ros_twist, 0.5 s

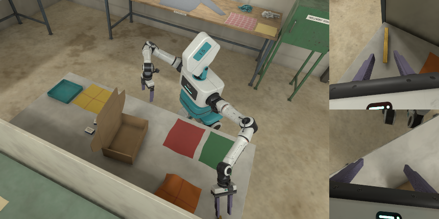R 417 -143 143, 0 0 -100, 0 100 0, 128. L 416 802 89, 23 60 -77, 96 -27 7, 60. Base. Camera 941 905 1327, -36 -55 -75, -87 48 7

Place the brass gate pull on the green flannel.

right_twist: {linear: {x: 0.000, y: 0.000, z: 0.000}, angular: {x: 0.00, y: 0.00, z: 0.00}}
right_gripper: {position: 0.128}
left_twist: {linear: {x: 0.023, y: 0.044, z: -0.026}, angular: {x: 0.20, y: 0.07, z: -0.28}}
left_gripper: {position: 0.060}
cmd_vel: {linear: {x: 0.000, y: 0.000}, angular: {z: 0.000}}
